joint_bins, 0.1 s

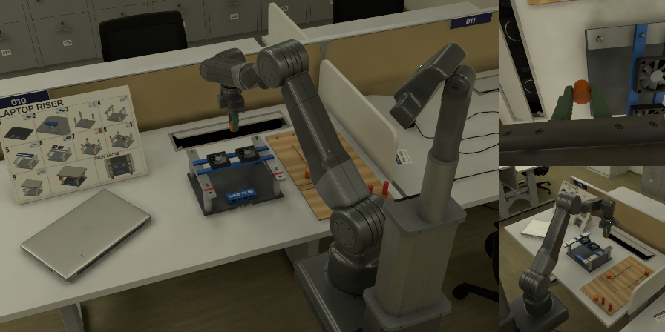R joints -17 53 54 0 73 -73, 696 124 157, 0 0 -100, -100 0 0, 25. Torso joints 454. Base. Camera -843 581 1213, 75 -25 -61, -33 -94 -2

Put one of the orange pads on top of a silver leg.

120 129 126 128 129 136 39 128 128 128 128
